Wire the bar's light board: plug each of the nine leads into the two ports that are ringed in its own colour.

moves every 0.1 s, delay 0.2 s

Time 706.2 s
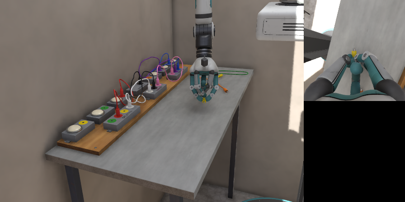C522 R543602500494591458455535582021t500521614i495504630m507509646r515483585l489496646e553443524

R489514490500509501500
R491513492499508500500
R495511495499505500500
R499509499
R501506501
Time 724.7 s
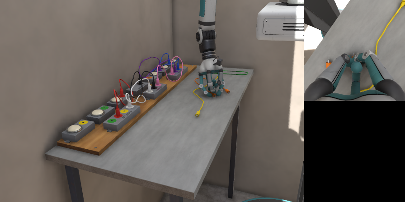C522 R562613540510590458426535558023t500519616i497503630m510515646r515485589l482495646e567456554

Rt500506492
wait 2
Rm500500499
R501497500
R503487504500501501500
R505475511499503501500m500501500
R510468523494504501500t500506491i487502486
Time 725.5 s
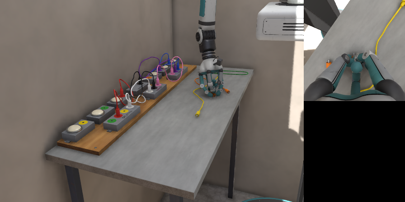C522 R562613540510590458426535558021t500519616i496503630m509513646r515485589l485495646e567455554

R515466535489504500500m500500501
R518470544485502498500
R518475547484499496500
R518484544485497495500t500506492
R516492539488497495500
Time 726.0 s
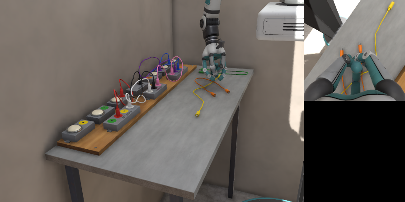C522 R568597554506584446430542557022t500520615i497504631m509513647r515485590l485495646e581449559

R512503528492499496500t500506492
R508510517496500498500
R504508506
hold
R500500499
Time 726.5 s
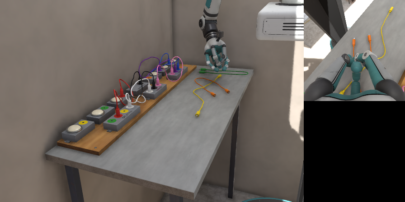C522 R575595571513572432431556546022t500520616i496504630m509513647r515485589l485495646e586461568

R501500499500500500500t500506491
hold
hold
R500499499
Rt500506492
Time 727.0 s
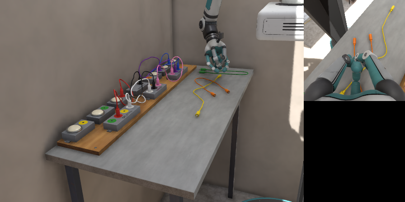C522 R575596572513572431431557546022t500520615i497504631m509513647r515485590l485495646e586462569

hold
Rt500506492
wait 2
R501501497
R502503494501501501500
R503508488502502501500t500506491
R504512484503503501500
R504515481503502501500
R504515481
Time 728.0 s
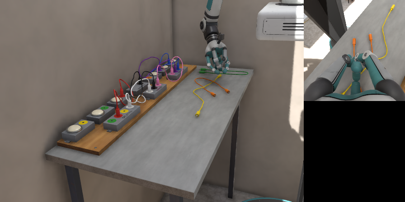C522 R576598569512573432432555547022t500520615i496504631m509513647r515485590l485495646e587461569

R504516481500501500500t500506492
R504517482498500499500
R504517484t500506492
R503516488498499499500
R502513493
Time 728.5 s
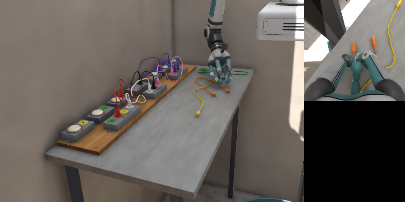C522 R577606560510573433433555550022t500520616i496504631m509513647r515485589l485495646e585465570

R501511497499500500500
R500508499
R501505499t500506492
R501502499t500506491m500502500
Rm499504500l498502501
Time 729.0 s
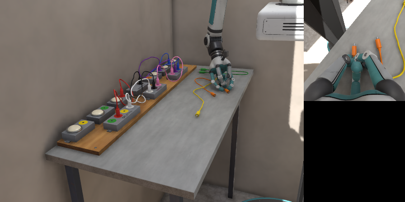C522 R578613557511571431433557548021t500520615i496504631m510512646r515485590l485495646e584472571

Rm498506501l496503502
R500501499t500506492i488501487m497508502l494504504
Ri490500491m491496499l507507499
Rt500506492i488501487m488489490l515508490
Rm489490490l513508490
Rm493496495l508507493
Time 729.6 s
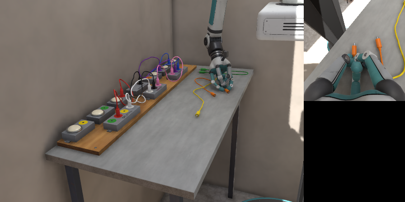C522 R578614557511571431433557548019t500520616i496504631m507509645r515485589l490496646e584472571

Rt500506491m494497496l506507494
Ri488501487m494497497l506507495
hold
hold
hold
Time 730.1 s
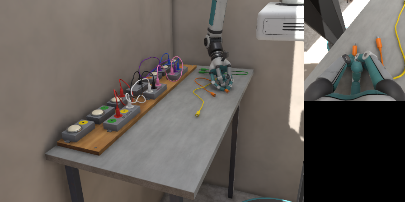C522 R578614557511572431433556548018t500520615i496505630m506508643r515485590l492497644e584472571

hold
R501497499
R501492500
R499479502502500501500
R497465505504500501500
R492453514507499503500
R486448523509498504500
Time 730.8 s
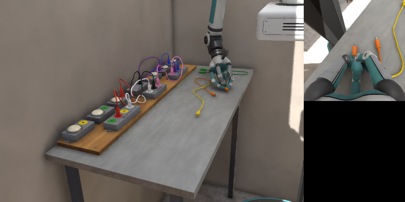C522 R578610557511572432433556548018t500520614i496505630m505509644r515485590l491498644e584468570

R480450533511498505500
R476456539513498506500
R474464543517494506500
R474471543520490504500
R476479538524485503500
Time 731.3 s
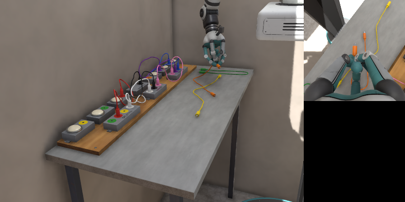C522 R569586572506584447427541555018t500520615i496505630m505509644r515485589l491498644e587445559

R480485532527481502500
R483490527528479503500
R484492525528478504500
R485495525526477507500
R485497526525477510500
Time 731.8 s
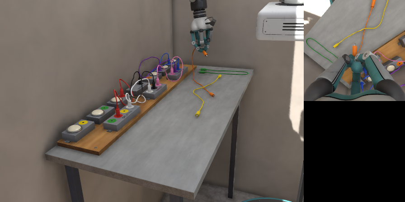C522 R557576593510599490411513544018t500520615i496505630m505509644r515485589l491498644e584433547

R485500527522477514500
R485501525519477516500
R492501519513484512500
R497501510506492507500
R499501505502496505500
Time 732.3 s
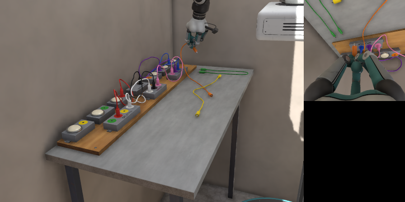C522 R548575608485594532401483503018t500520614i496505630m505509644r515485589l491498644e586429543

R499502502500496505500
R499501502500496505500
R499500503501496504500
R499500504501496504500
R499501504501496504500
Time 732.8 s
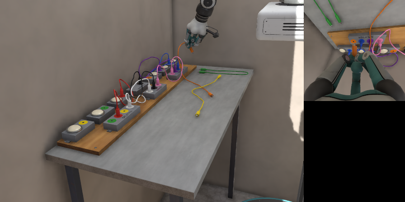C522 R545576612472589535404473491019t500520615i496505630m505509644r515485589l491498644e588431546

R498501504502497504500
R498500504502497504500
R499500504502496504500
R499500504502496504500
R497502508502494507500
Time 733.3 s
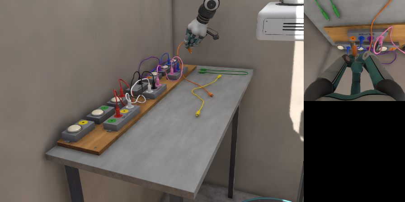C522 R544576614464586536407467485019t500520614i496505630m505509644r515485589l491498644e589433549

R491509517502487515500
R488518524502482522500
R488527524501482521500
R490532519500485516500
R494530511499491509500
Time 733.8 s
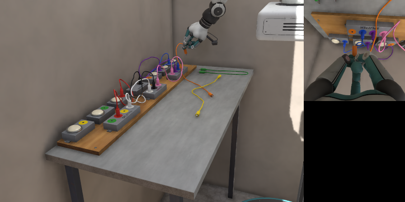C522 R539580621441575530420450467019t500520614i496505630m505509644r515485589l491498644e593442560

R497523504
R499511500
hold
hold
hold
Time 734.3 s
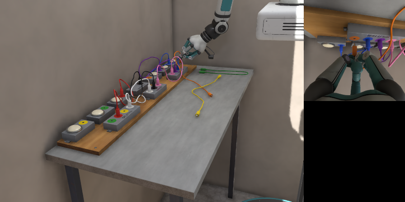C522 R536593627427565520434438457019t500520615i496505630m505509644r515485589l491498644e595461571

R500499499
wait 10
R501499498
hold
R501500499
R501502499500500501500
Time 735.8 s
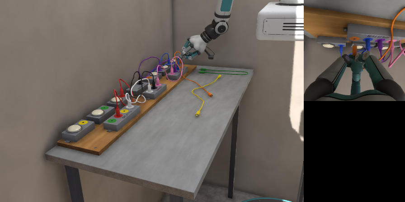C522 R536593627427565520434439457019t500520615i496505630m505509644r515485589l491498644e595461571

R502503498
R502504498501499501500
R501503498501499502500
R501503499
R501502499501500501500
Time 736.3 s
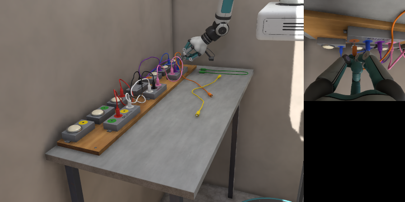C522 R536595626426564520435438456019t500520614i496506630m505509644r515485589l491498644e595462572

R501502499
R501502498
R501503499
R501503499
R502503498
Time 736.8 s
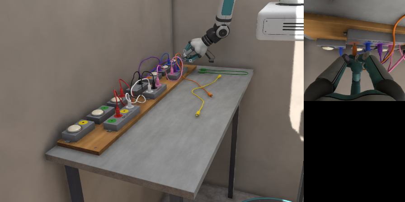C522 R536597626425563520436437456019t500520615i495505630m505509644r515485588l491498644e595465573

hold
hold
R500501499
hold
hold
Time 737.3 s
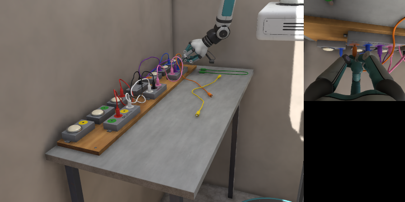C522 R537598626425563520436437456019t500520614i496506630m504511644r515485589l490499644e595466574

hold
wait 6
R499504499499500496500
R499508500498500493500
R499510500498500494500
R501512498499500497500t500506493i489499488
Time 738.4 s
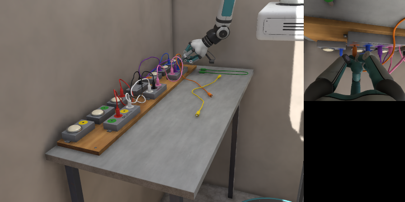C522 R537598627426564520435438456020t500520615i495506629m504511644r515485588l490500644e595466573

R502513497t500505492m499491496l511500494
R503512498m500490496
Rt500505492m499490496l511500494
hold
Rt500506493l512498495
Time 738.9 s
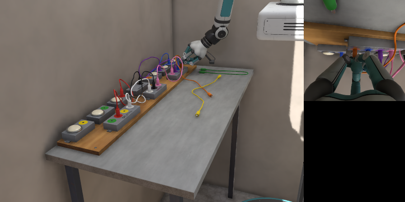C522 R537601627428567519433440456022t500520614i496506630m500516644r515485589l487505644e594467574

hold
R499507499
R497500499
R494493498
R495494498
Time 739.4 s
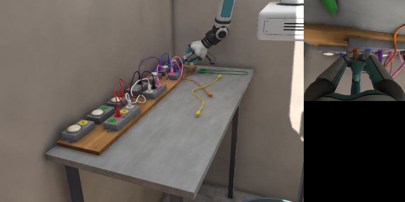C522 R537601627428567519433440456023t500520614i496505630m500517644r515485589l486506644e594467574

Rm497494497l509503495
R500499499m495497497l507507495
hold
Rt500505494i491499492m505507500l493498500
Ri489499489l492497500
Rm505506500l492497500
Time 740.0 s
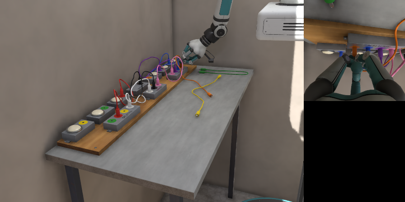C522 R536600627429568519432441457019t500520615i496506630m504511644r515485588l490500644e594465573

Rt500505493m503502501l497497501
Rm501497502l502498502
Rm498494501l504499501
Rm498495501l504500501
Rm499497501
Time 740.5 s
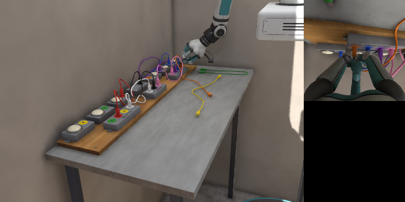C522 R536600627429568519432441457024t500520615i496505631m510516645r515485589l483496645e593465573

Rt500505494l501500501
hold
hold
R508486498501501499500
R516472497502503497500
R523461499507504490500t500505493i489500488
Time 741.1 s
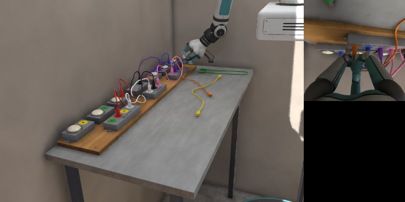C522 R536600627429568519432441457021t500520616i496505630m508512646r515485589l486496647e593465573

R526459501512504482500
R524462503515503476500
R521470504513502473500
R513482503508501480500
R507491502503500489500t500505494
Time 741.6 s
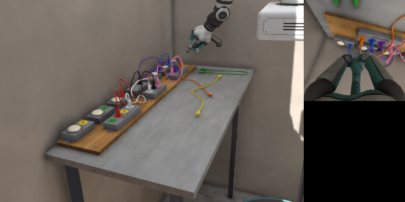C522 R548582628448578534418465454021t500520615i496505631m508512646r515485589l486496647e595443561

R505496501501500493500
R504495502501500494500
R503495500501500495500
R503495500501500495500t500505493
R503496500501500495500
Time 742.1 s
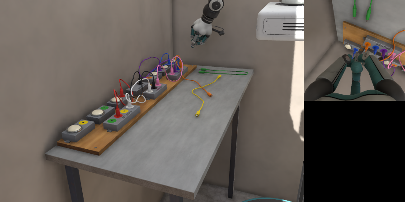C522 R553577629467585540412488453021t500520615i496505631m508512646r515485589l486496647e593436555

R503496501501500495500
R504496501501500495500
R504494503502501495500
R504494503502501495500t500505494
R504495500501500494500
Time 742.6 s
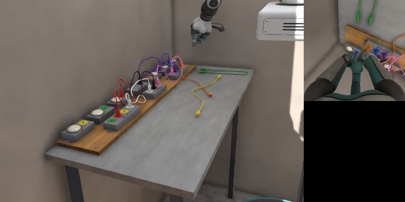C522 R554575630475587542412497453021t500520615i496505630m508512646r515485589l486496647e592435553

R506494501499500491500
R509491504496500488500
R510489505493500485500t500505493
R513487507490500483500
R515485510485501483500
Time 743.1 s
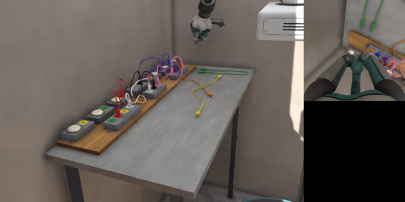C522 R557573632487589543412510454021t500520615i496505631m508512646r515485589l486496647e591434551

R518485513481501486500
R517485513478501492500
R516488511479501498500t500505494
R514490509484501501500
R511493507491501502500
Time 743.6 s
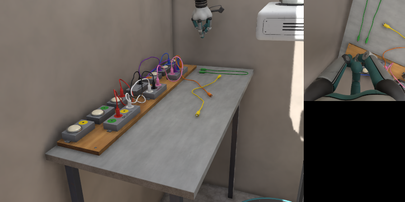C522 R566566637511598515415517450021t500520615i496505630m508512646r515485589l486496647e590439556

R506495503496500502500
Rt500505493
hold
hold
hold
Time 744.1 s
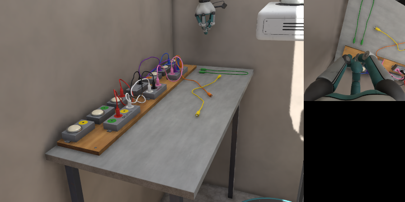C522 R570563640508600498415506448021t500520615i496505631m508512646r515485589l486496647e594444561

hold
Rt500505494
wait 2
R500505486501496493500
R500511472502492485500t500505493
R499516462505486479500
R499518458508481475500
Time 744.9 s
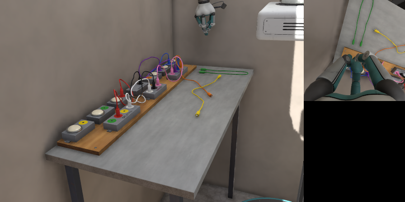C522 R570565636515599500417513445021t500520615i496505631m508512646r515485589l486496647e592443560

R499519456509477475500
R500519457510475477500
R501520457509473481500t500505494
R501522456508471484500
R502524455506468487500
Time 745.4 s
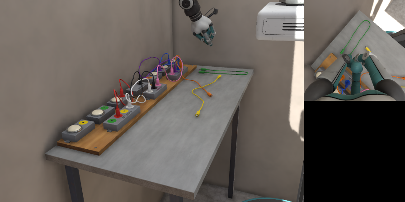C522 R570574616549583527456550425021t500520615i495505630m508512646r515484588l486496647e578441551

R502527454504467490500
R503528456501471494500t500505493
R503528461498477496500
R502525473496485497500
R501522484497492497500
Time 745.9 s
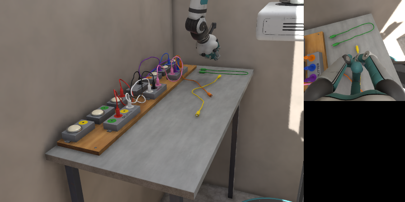C522 R571588593540571558510559420021t500521615i496505631m508512646r515485589l486496647e564444542

R501513493t500505494
hold
R502499500499500500500
hold
R501499500
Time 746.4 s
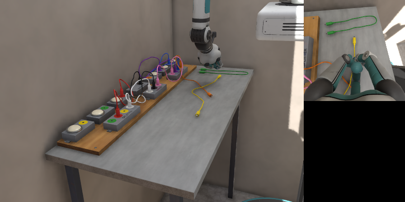C522 R571596587536572560521556420021t500520616i495505630m508512646r515484588l486496647e558450541

Rt500505493
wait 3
Rt500505494
hold
R501500501
hold
hold
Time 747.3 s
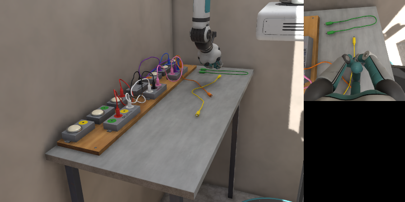C522 R571596587536572559521556420021t500520616i495505630m508512646r515484588l486496647e559450541

Rt500505493
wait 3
Rt500505494
hold
hold
R503502502
R505505505500499500500
R507509510500497500500t500505493
R509512514500496500500
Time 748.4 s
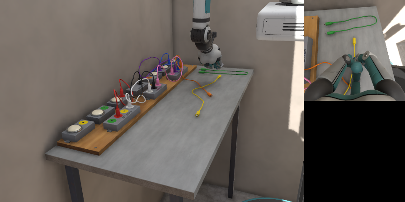C522 R571597588536572559521556420021t500521615i496505631m508512646r515485589l486496647e559450541

R510515515
R510516515500499501500
R510516514t500505494
R509516514500501500500
R508516512500503500500
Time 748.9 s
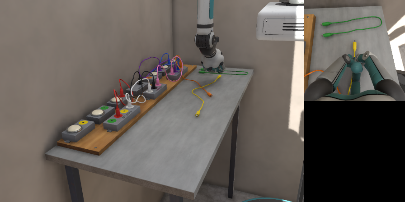C522 R576604595534572560524556420022t500520615i496505630m508512646r515484588l486496647e561457549

R507516510t500505493
R505514506501502501500
R502511502t500505493
R500508499500500500500
R500505499
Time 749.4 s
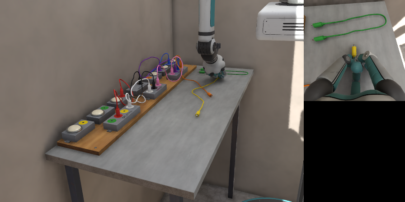C522 R579613600536572559521556420021t500521615i496505631m508512646r515485589l486496647e563465556

Rm499501501
Rt500505494m497503502l497504502
Rm496506502l495506502
Rm495508503l493508503
Rt500505491i491499492m490497498l506509498
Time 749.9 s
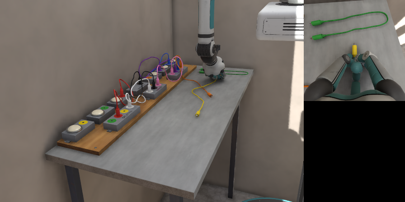C522 R578614600536572560521556420021t500520616i495505630m509509646r515484588l489494646e562468556

Rt500507488i489500488m487489489l515509489
Ri489500489m488490490l513508490
Rt500506489m490494493l508507493
Ri489499488m490495494l507507494
Rt500506490m491496495
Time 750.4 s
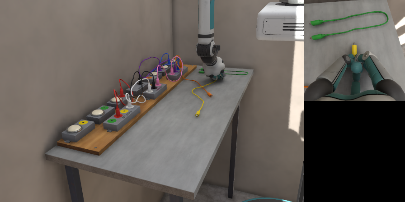C522 R578614600536572560521556420018t500521614i496506631m507506645r515485589l492496644e562468556

Rl507507495
hold
hold
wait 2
R501498500
R501493498
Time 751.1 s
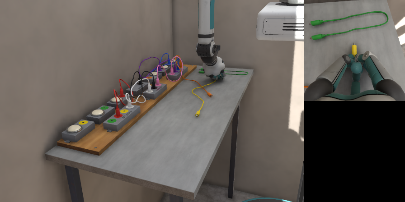C522 R579614600536572560521556420018t500521613i495506630m506506645r515484588l492496644e562468556

R497482492500498500500
R491471484500495500500
R485461474500494501500
R481455466499494502500
R479455460497497503500
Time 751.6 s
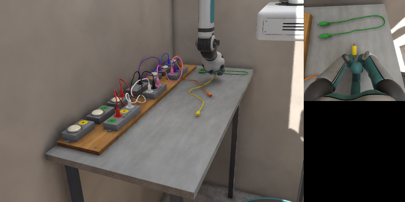C522 R576606596533572561525556421019t500520614i495506629m505508645r515484587l491498645e562461552

R477458457496500505500
R476462455494504508500
R475465454493508511500
R474468453491511514500
R473471451489513517500
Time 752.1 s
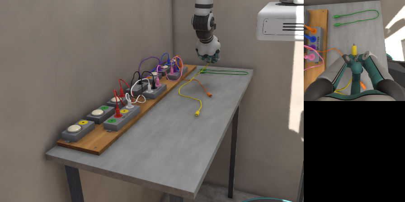C522 R563584574525579556520553417019t500521613i495506630m505508645r515484588l491498645e563436530

R472474451487515520500
R471476450485517521500
R470479450484518522500
R468481450484519523500
R467484450483519523500
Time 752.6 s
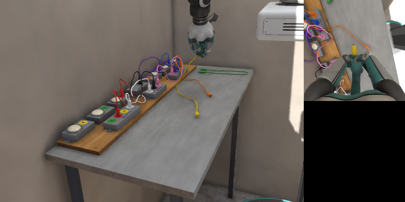C522 R547570547507594534482535408018t500521613i495506630m505508645r515484588l491498645e577418511

R467486452484518522500
R473490461487514518500
R478494470491510514500
R481496474492508511500
R481497472492508511500
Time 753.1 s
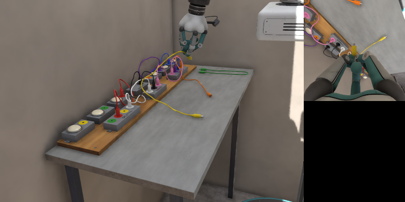C522 R531563522479597512448500414019t500521614i495506629m505508645r515484587l491498645e589412502

R474497464492510513500
R467498456492512515500
R465499456494511514500t500506490
R469499461496510511500
R469500464496509510500t500506491
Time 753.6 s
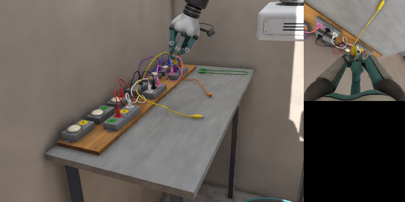C522 R516561504459591506437476427019t500521613i495506630m505508645r515484588l491498645e586412497

R463502462497510511500
R457506459499512512500
R453510459500513511500
R452513462500513511500
R450516467500514510500
